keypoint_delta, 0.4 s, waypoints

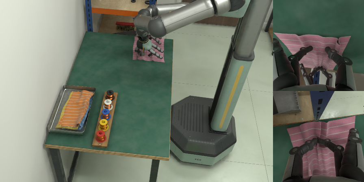R 118 1277 1736, 13 96 26, 98 -9 -16, 0, tips 0 -11 141, 23 88 141, 0 4 140, -23 91 139. L 107 1273 1579, 13 96 27, -98 8 17, 34, tips 0 28 145, 23 -102 129, 0 -24 147, -23 -103 129. Base. Camera 1294, 3 71 70, 100 -4 0

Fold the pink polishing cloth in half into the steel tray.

R499499500495500501507499498t500497503i500507495m500507505r500499500 L499502499497500501506498499t500503501i500500500m500499500r500500500 B500500500
